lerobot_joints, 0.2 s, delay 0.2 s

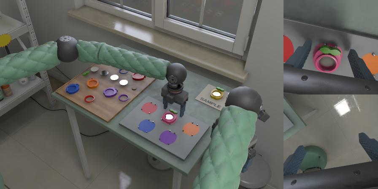R joints 108 66 -94 93 98 -102 28, 774 -525 269, 0 0 -100, 0 -100 0, 110. L joints 87 9 -90 68 87 -88 76, 912 -119 43, 0 0 -100, 31 -95 0, 76. Torso joints 532. Camera 274 -820 995, 41 62 -67, 82 -57 -2
{"right_j1.pos": 108.4, "right_j2.pos": 65.6, "right_j3.pos": -94.4, "right_j4.pos": 93.4, "right_j5.pos": 98.0, "right_j6.pos": -101.5, "right_j7.pos": 28.4, "right_grip.pos": 100, "left_j1.pos": 87.2, "left_j2.pos": 9.2, "left_j3.pos": -89.9, "left_j4.pos": 67.8, "left_j5.pos": 87.2, "left_j6.pos": -88.0, "left_j7.pos": 76.5, "left_grip.pos": 69, "t1.pos": 531.6}

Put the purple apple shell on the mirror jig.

{"right_j1.pos": 108.4, "right_j2.pos": 65.6, "right_j3.pos": -94.4, "right_j4.pos": 93.5, "right_j5.pos": 98.0, "right_j6.pos": -101.5, "right_j7.pos": 28.4, "right_grip.pos": 100, "left_j1.pos": 88.3, "left_j2.pos": 10.8, "left_j3.pos": -88.9, "left_j4.pos": 70.1, "left_j5.pos": 87.8, "left_j6.pos": -89.5, "left_j7.pos": 77.1, "left_grip.pos": 69, "t1.pos": 531.7}
